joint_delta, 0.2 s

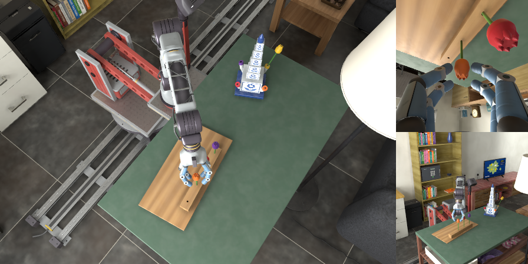R joints 41 7 88 -2 56 -85, 749 -399 990, 35 -34 -87, 71 70 1, 32, tips 19 -24 147, 18 24 146, -18 25 147, -18 -24 147. Torso joints 108. Base. Camera 973 -659 2158, -26 32 -91, 81 59 -2

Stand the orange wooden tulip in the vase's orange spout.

R500500500500499500491t500505500i500495500m500495500r500505500
